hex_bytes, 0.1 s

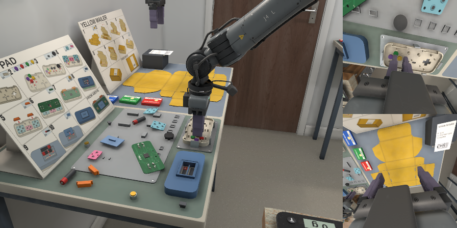R -59 213 1283, 0 100 0, 24 0 97, 94. L 82 436 759, 0 100 0, 24 0 97, 17. Base. Camera 470, 0 45 89, 100 0 0

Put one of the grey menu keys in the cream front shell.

8008008008008008000007FD7D37B87FD7F47FED1D800800800
